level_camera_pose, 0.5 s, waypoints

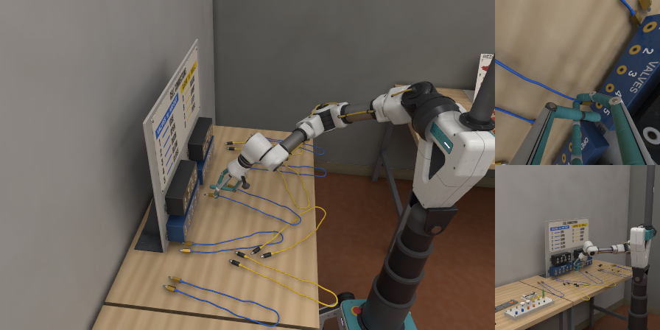R -86 1004 1106, -49 87 8, -86 -50 13, 24, tips 0 41 169, 6 1 198, -8 1 198. Base. Camera 1052, 2 61 79, 100 -3 0
R478751526451587508414450513024t500500500i500500500m500500500 B500500500

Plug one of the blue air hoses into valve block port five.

R476751526450587508415450514044i471498488m529497488
